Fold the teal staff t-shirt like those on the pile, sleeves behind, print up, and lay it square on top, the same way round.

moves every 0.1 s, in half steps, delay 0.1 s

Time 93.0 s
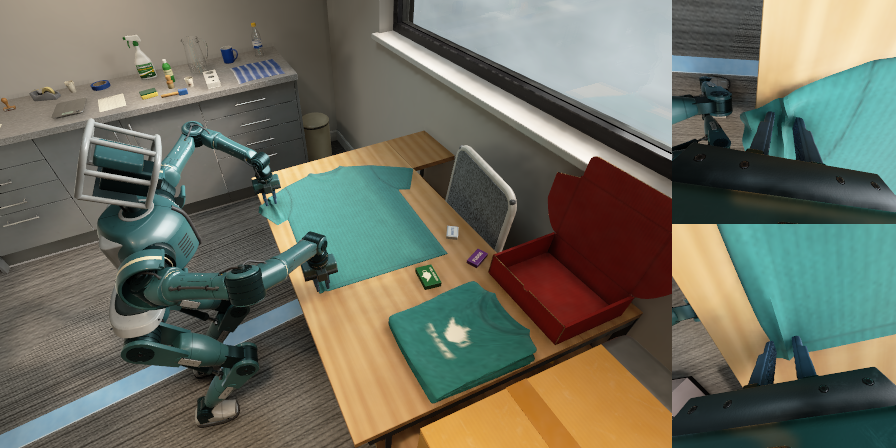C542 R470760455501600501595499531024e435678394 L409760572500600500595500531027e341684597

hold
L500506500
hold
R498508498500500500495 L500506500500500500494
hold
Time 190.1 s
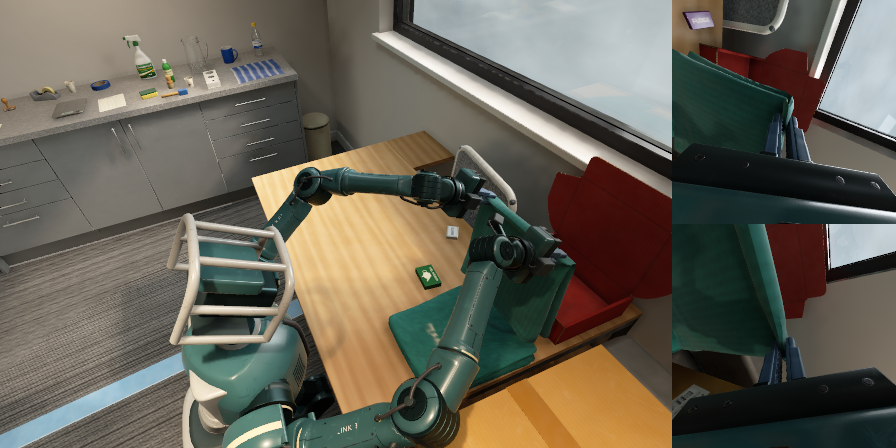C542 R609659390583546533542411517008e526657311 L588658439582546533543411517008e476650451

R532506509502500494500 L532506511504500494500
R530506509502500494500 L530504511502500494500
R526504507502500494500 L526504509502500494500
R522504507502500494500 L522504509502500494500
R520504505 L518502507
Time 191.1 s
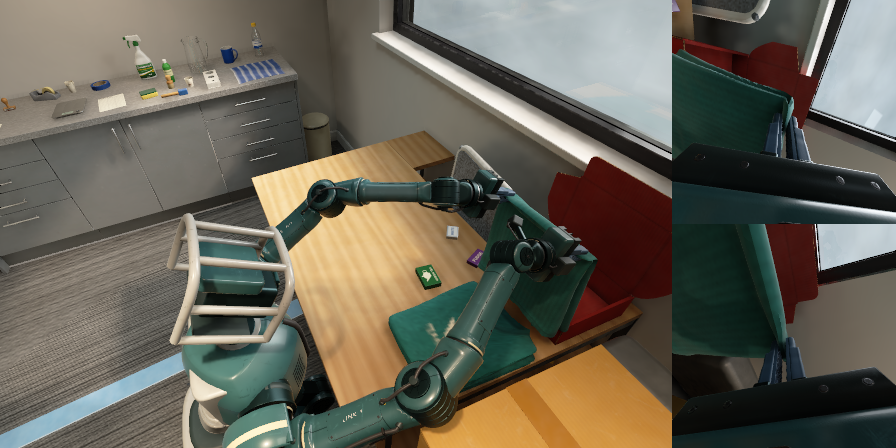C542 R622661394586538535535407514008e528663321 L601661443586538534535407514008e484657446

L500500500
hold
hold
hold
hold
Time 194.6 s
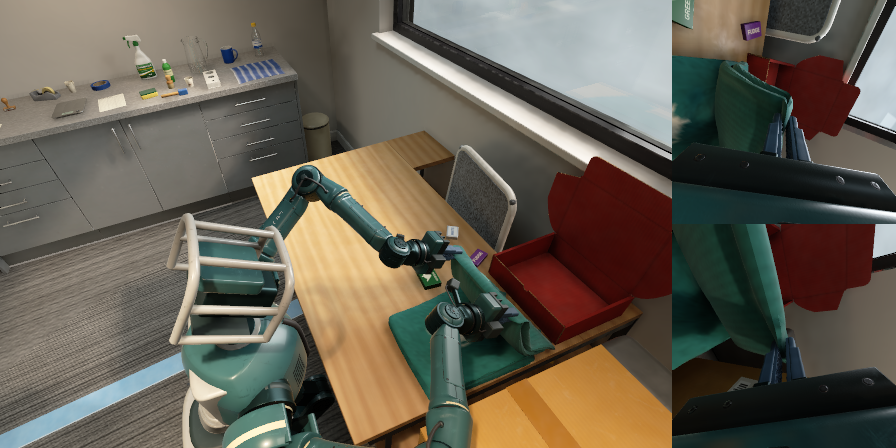C542 R590699381583544533541410517008e528666289 L569699430583544533541410517008e472656462

R461540485498500506500 L461540483498500506500
R459540484498500506500e496504488 L461540483e500500500
R459540484498500504500 L459540482498500504500
R461538483498500504500 L461540483498500506500
R463538485498500506500 L463540485
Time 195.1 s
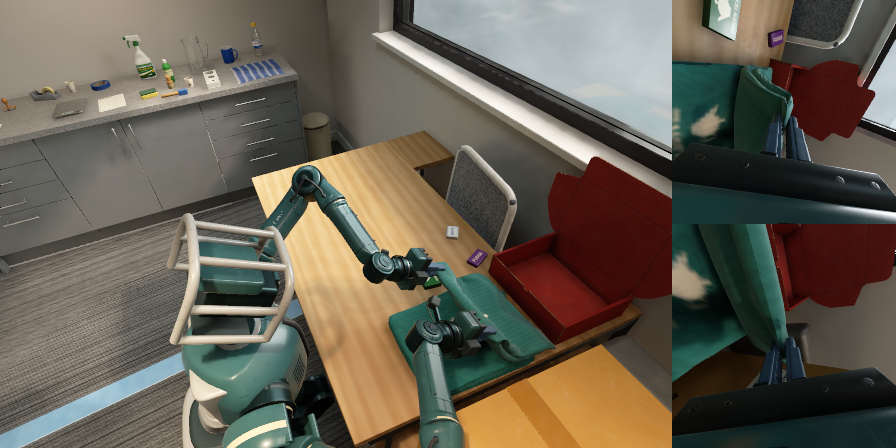C542 R578711376582548532544412518008e528669285 L557711425582548532544412518008e472657464

R463538485498500506500 L463538485498500504500
R462538487 L463538483498500506500
R462538487498500504500 L465538483498500506500
R463550483496500508500e502510498 L465540483498500506500
R504492500502500498500 L508494500500500500500
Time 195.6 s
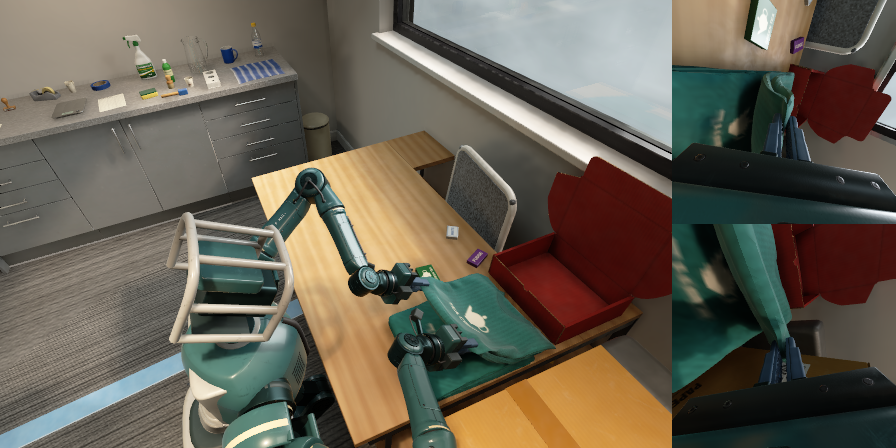C542 R568719373580551532547414519008e528672283 L547721421579552531548415520008e474660464

hold
hold
hold
hold
hold
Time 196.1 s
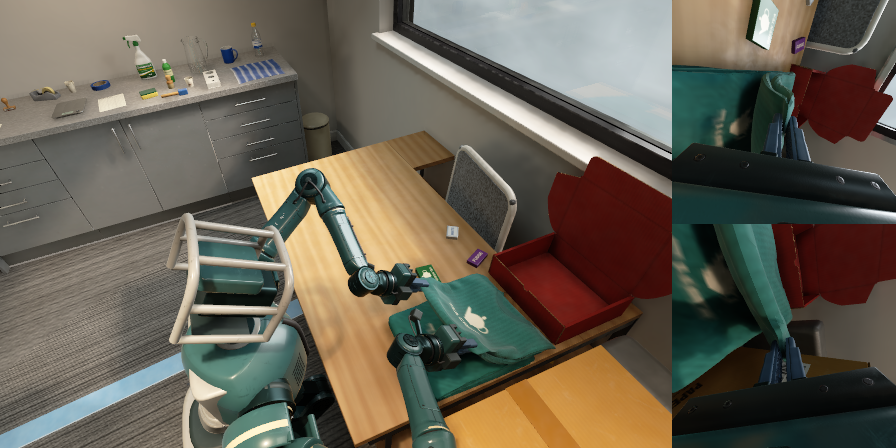C542 R569718373581550532546413519008e528672283 L548721421579552531548415520008e473660464

hold
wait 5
Re494478506
Re487456514
Re481442519
R498498502e477438523
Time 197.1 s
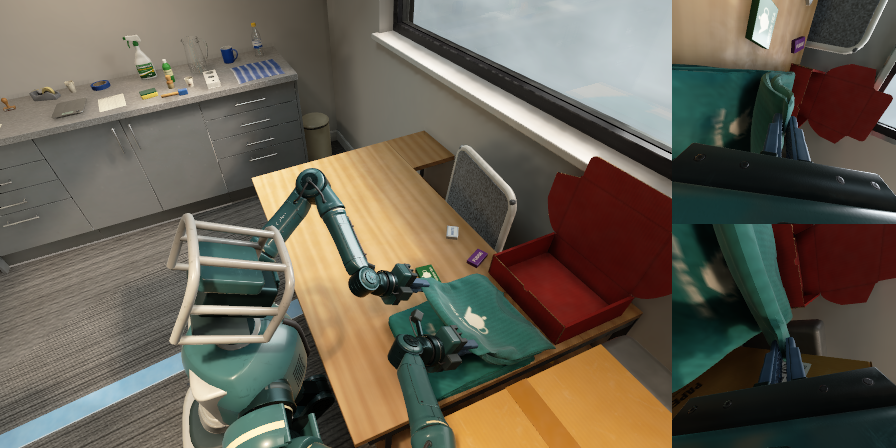C542 R569718373581550532546413518008e527667284 L548720421579552531548415520008e474660464

R498500502e475440527
R500500502500498500500e473442531
Re477456525
hold
hold
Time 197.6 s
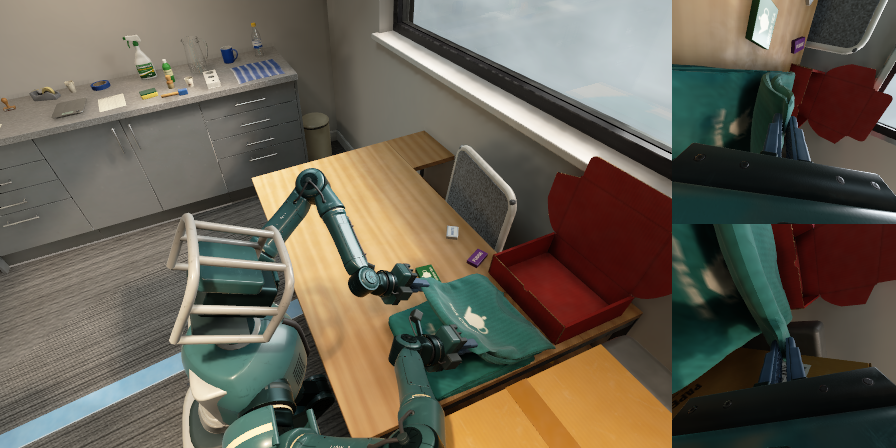C542 R569718373581549533546413519008e520652291 L548721421579552531548415520008e474660464

hold
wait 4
R502500498 L502500500
R504500498 L506500500 B498500500
R508500500 L508500500 B496501500
R510500500 L508498500 B495502500
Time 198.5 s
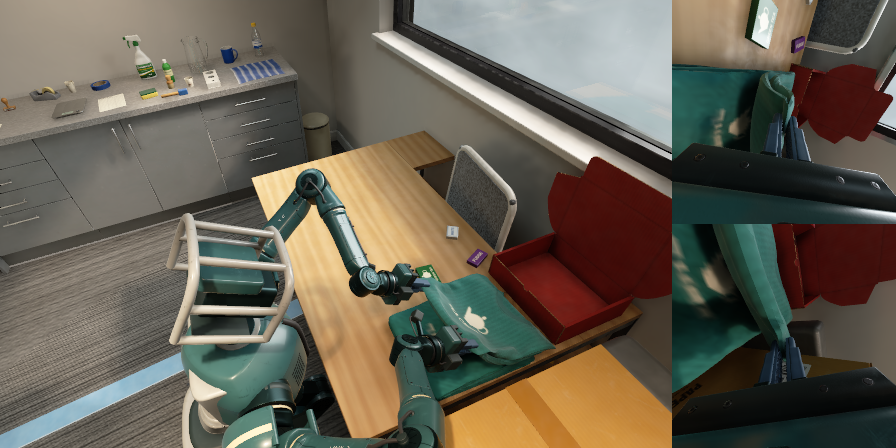C542 R569718373580550533546413519008e520652291 L548721421579552531548415520008e473660464

R512500500 L512500500 B494502500
R516500501 L516500501 B493502500
R518500501 L518500501 B491502500
R520500501 L520500501 B490502500
R520500501 L522500501 B489503500
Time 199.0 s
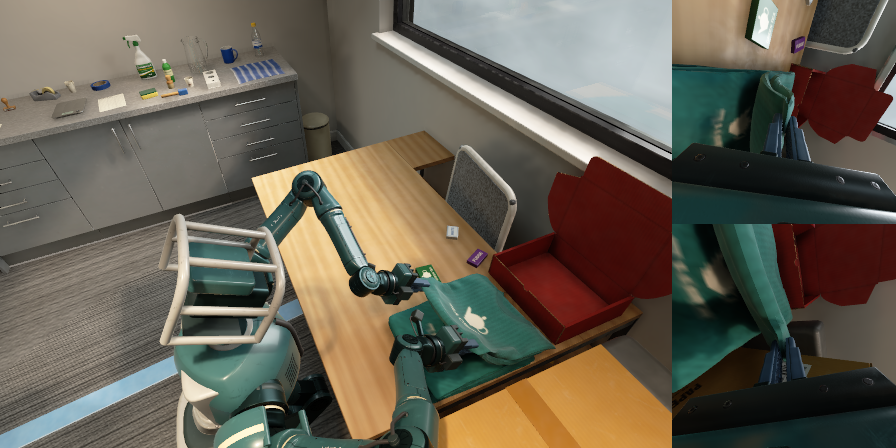C542 R569718373580550533546413519008e517653291 L548721421579553531549415520008e471661463

R524498501 L524498501 B489503500
R526500501e502498508 L526500501 B488504500
R528500501e502498508 L528500501 B487504500
R528500501e504504506 L528500503 B486504500
R530500501e506506504 L530500501 B485504500
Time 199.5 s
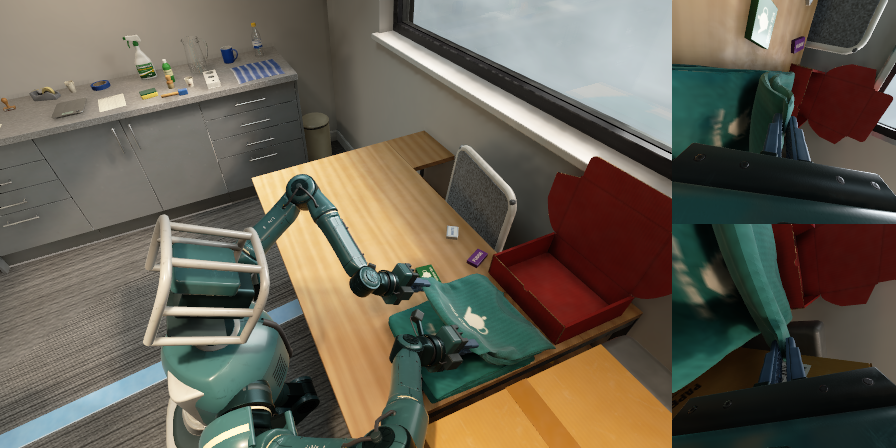C542 R570718373580550533546413518008e511654292 L548720421579552531548415520008e467662461

R532500501e506506506 L532500501 B484504500
R532498501e506506506 L532500503 B484504500
R532500501e506508506 L532500503 B485504500
R534500501e506508508 L532500501 B485504500
R534500501e506506508 L532500501 B484504500
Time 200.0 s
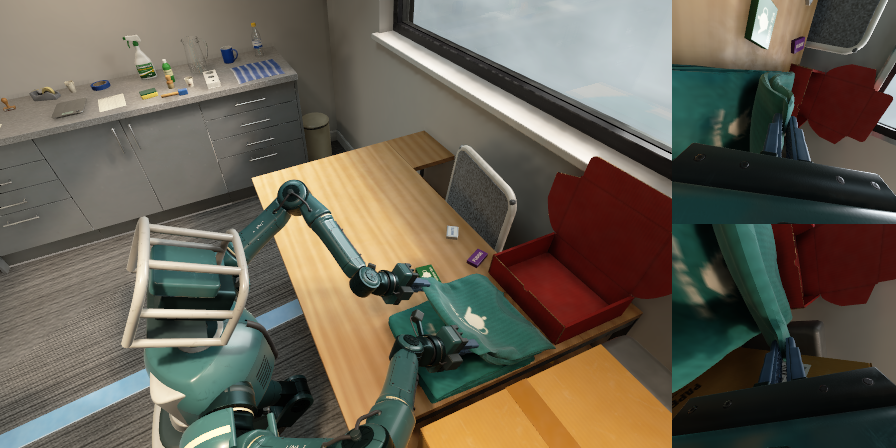C542 R570718373580550533546413518008e504655293 L549721421579552531548415520008e461664458

R532498501e506506510 L532498501 B484504500
R530500501e506506510 L530498501 B485504500
R532502501e508508510 L530500503 B485504500
R530500501e508508510 L530500501 B485504500
R528498501498500500500e506506510 L528500501502500500500 B486504500
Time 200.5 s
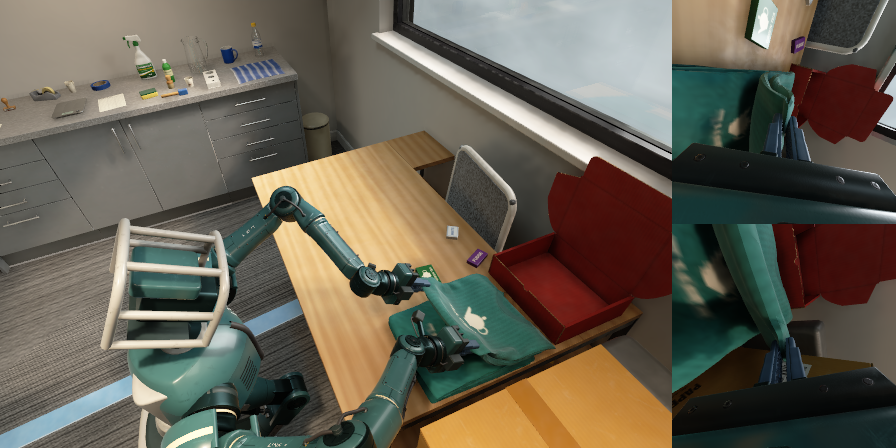C542 R570719373580550533546413518008e496657295 L549720421579552531548415520008e456666454

R526500501 L528500503 B487504500
R526500501 L526500503 B487503500
R524500501 L524500501 B488503500
R522498499 L522498501 B490503500
R520500501 L520500501 B491503500
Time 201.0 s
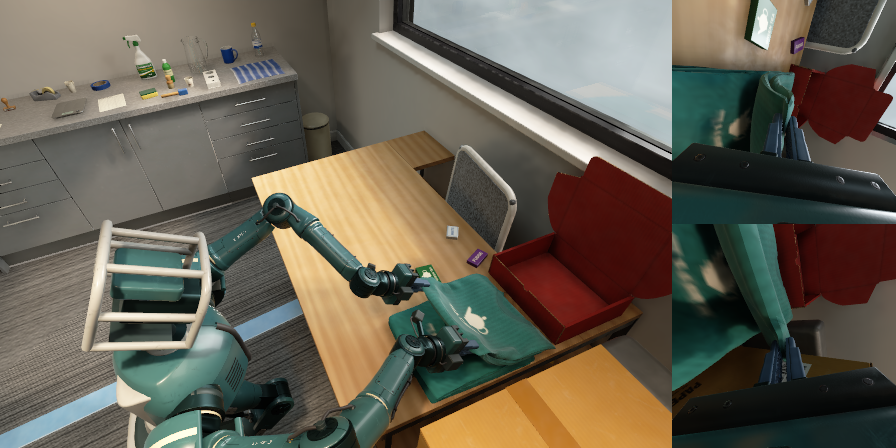C542 R570718373580550532546413519008e490659297 L549720421579552532548415519008e451668450

R518502501 L518502501 B491502500
R514500501 L514500501 B492502500
R512500500 L512498500 B494502500
R510500500 L508500500 B496501500
R508500500 L506502500 B497501500
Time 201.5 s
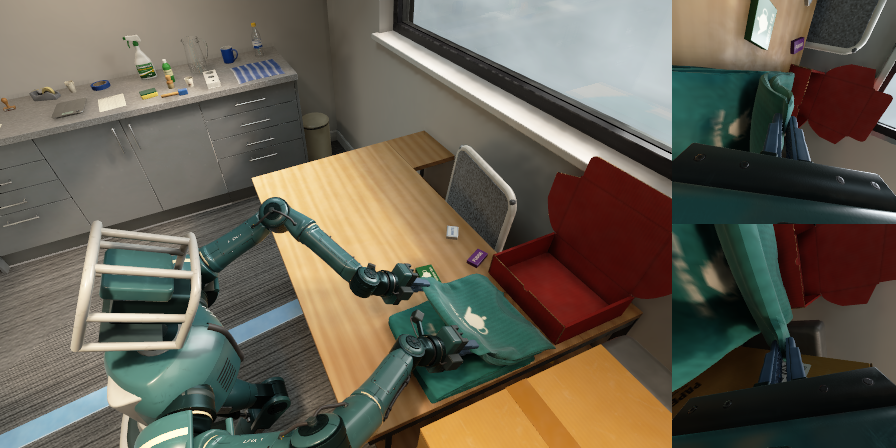C542 R570718373580550533546413519008e487660299 L549720421579552532548415519008e448670448

L504500500
hold
hold
L500500500
hold
L500500500
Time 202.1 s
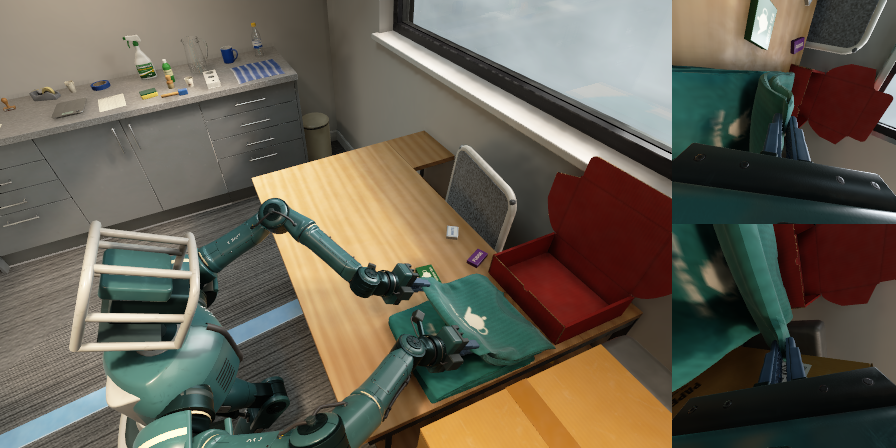C542 R570718373580550533546413519008e486661299 L549720421579552532548415519008e448670447

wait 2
R494508496500500502500 L496500500
R488518494498502506500e504510490 L490504500
R484522493e505514486 L486510499500500502500
R482522493498500504500e505516482 L484516495
R480522491e507520478 L480520493498500504500
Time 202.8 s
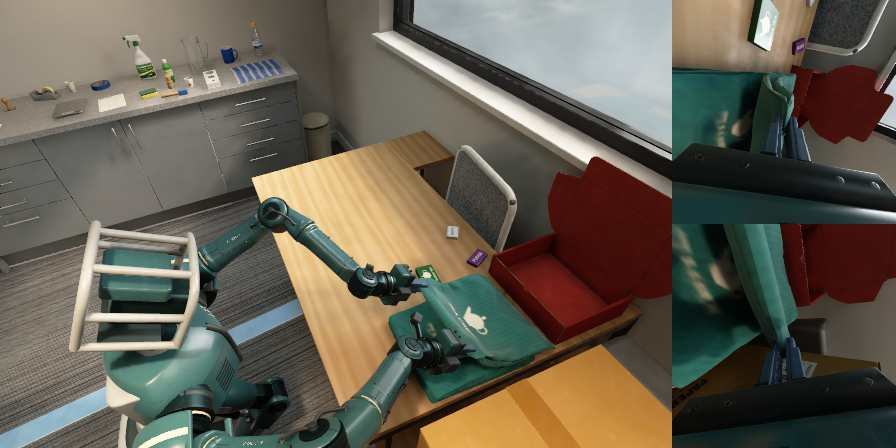C542 R568721372579552531549415519008e487662297 L547722421579553532549415519008e447670448

R478524491500500504500e507524474 L478524491498500504500
R476528491498500504500e509530472 L476528491498500504500
R474530489498500504500e507530472 L474532489498500504500
R472532487498500506500e505532472 L472532487498500506500
R472532487498500506500e505532474 L470532487498500506500
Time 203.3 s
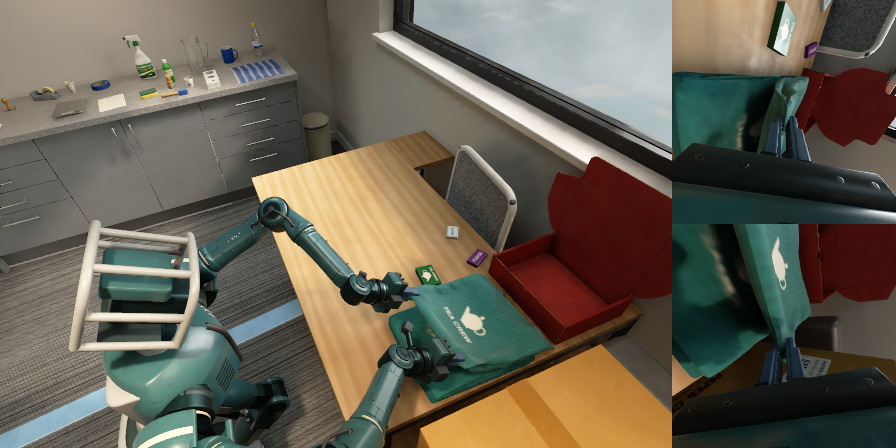C542 R561729370577556531552417521008e489669290 L541729418577556531552417521008e447671450

R470532489498500506500e503524480 L470532489498500506500
R470532489e501514486 L470534489498500506500
R472534489498500504500 L472534487498500506500
R474532489498500506500 L474532487498500504500
R476530489498500506500e502522488 L476530489498500504500
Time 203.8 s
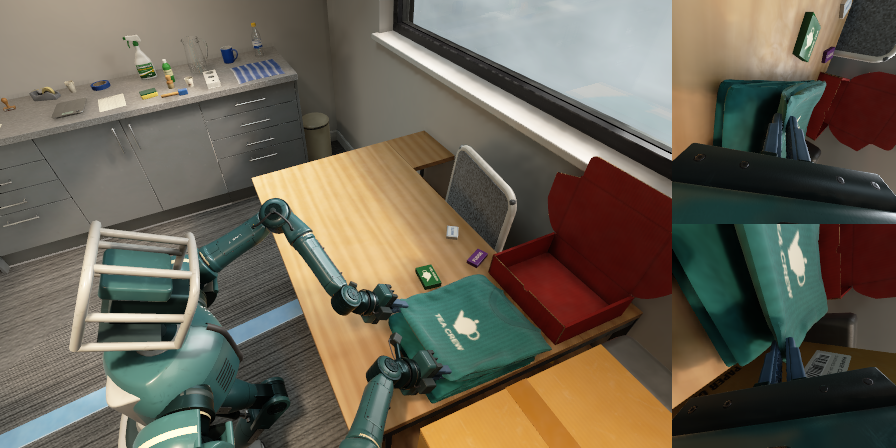C542 R553738366574560530555420523008e489675285 L533738415574560529556420522008e447674451

R478528489498500506500e503530482 L478526491498500506500
R480524491 L480524493
R484520493500500504500 L484522493500500504500
R486518495 L488518496
R490514496498500502500 L490514496498500502500
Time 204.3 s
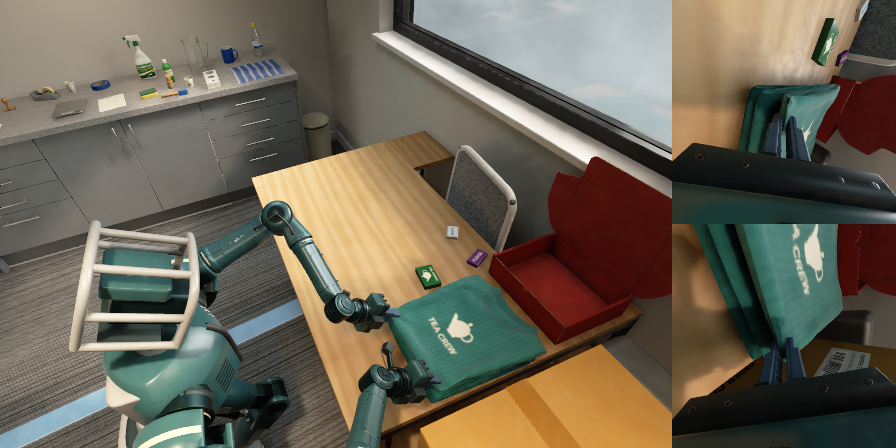C542 R548745364572564529559423524008e489680282 L527745413572564529559423523008e448676451

R496508498
hold
L500500498
hold
hold
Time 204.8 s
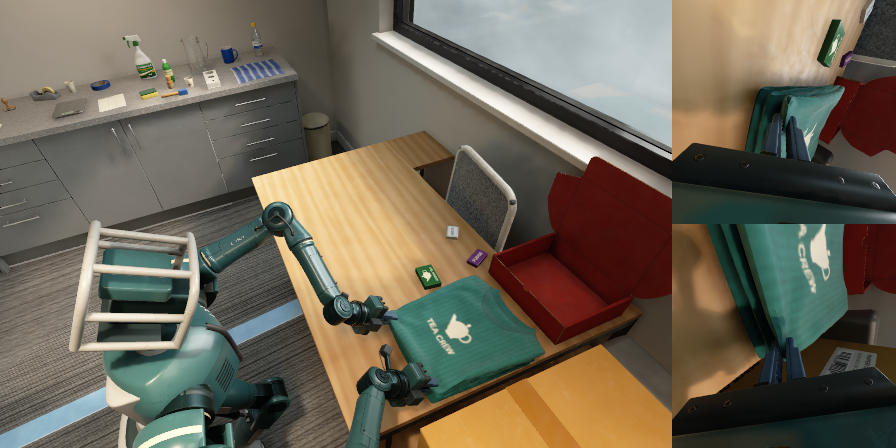C542 R547747363571564528560423524008e490681281 L526747412571564528560423524008e448677451

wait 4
R496500500 L496502500
R494502500502502498500 L494504500502500498500
R492504498 L492506500
R492508498502500498500 L492508498502500498500
R494506498 L494506498
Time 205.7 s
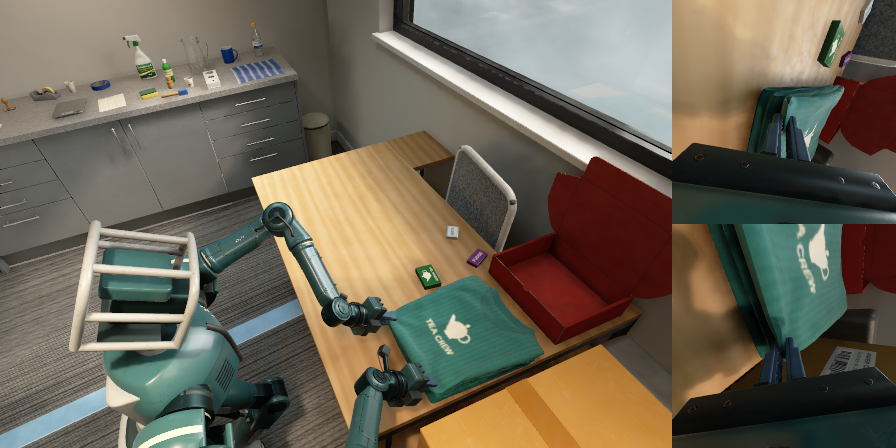C542 R546747363572563528559423523008e490682281 L525748412572563529559423523008e448677451

R494506498500500498500 L494506498500500498500
R496504500500500498500
hold
hold
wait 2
R500500498500500500508 L500500498500500500508
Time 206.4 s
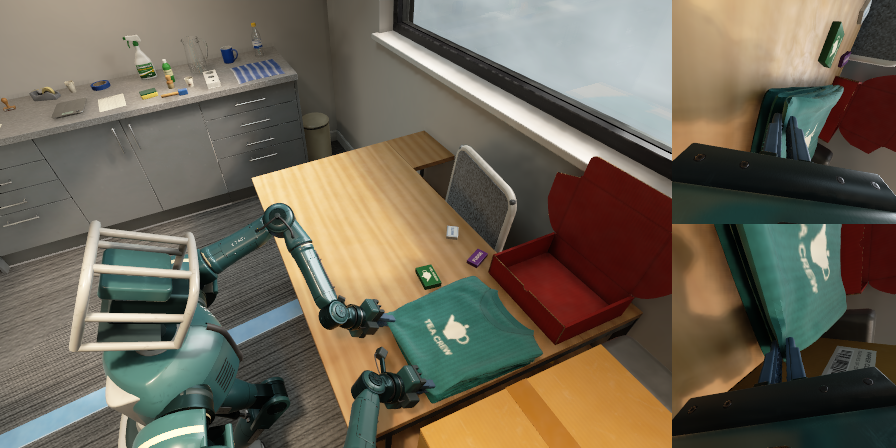C542 R544748363573562529557421522008e490683280 L524749412573562529557421523008e449678451

R500500498500498500518 L500500498500500500518
R500500498 L498498500
R500496500500500500511 L500494500500500500512
R498494500 L498494500
R494494498 L494496498
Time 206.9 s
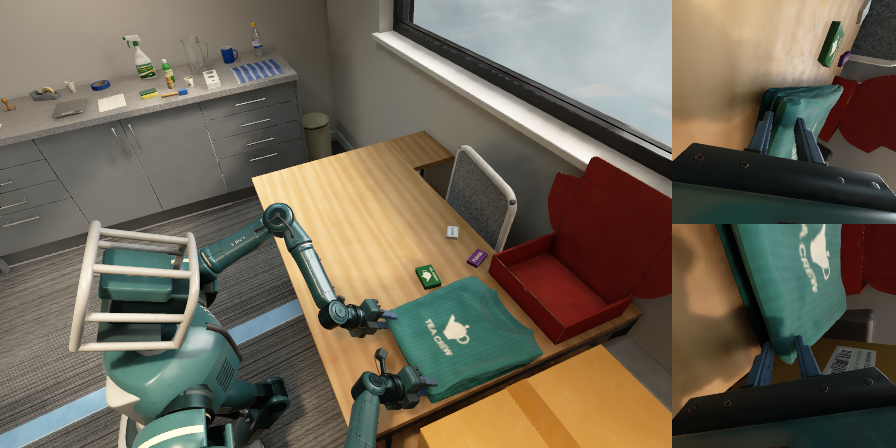C542 R544748363573562529557421523030e489683280 L523748411573561529557421522030e449678451

R488494496 L488494496
R484492493 L482492491
R478490491 L478490491
R472488489500500500503 L474488489
R468484487500500502503e491484486 L470482487498498502500e492478500
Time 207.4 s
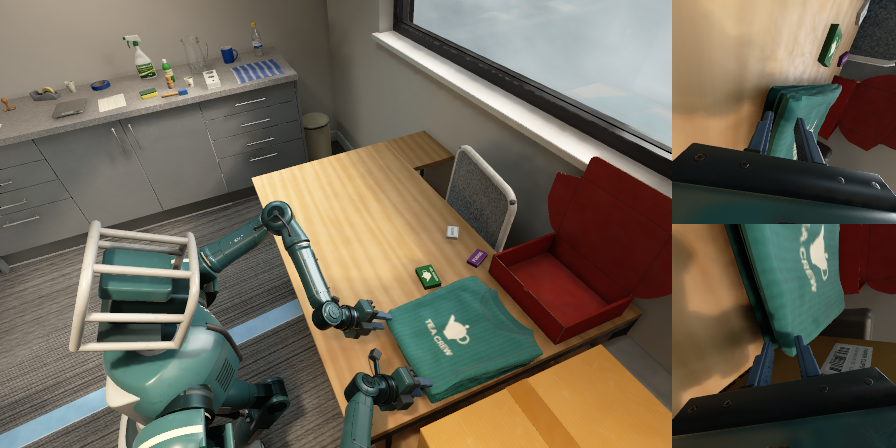C542 R540746361573562530557421523030e488682277 L519746410573561529557421522030e448676452

R468476487498500504503 L468476487498500504504
R470466489496500508500 L468466487498500508500
R474462491496500510500 L474462489496500512500
R484474493498500508500 L486474493
L496492498
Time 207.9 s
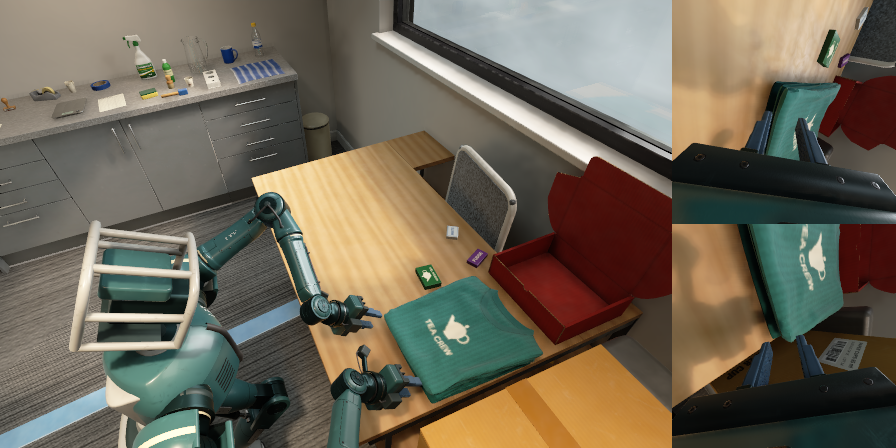C542 R532738358569566528561425525035e485676273 L511738406569567527562425525034e445669453

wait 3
R500500500
hold
hold
R498486502494496500503 L498486504502504504503
R498474502490490502505 L498474506506510508505
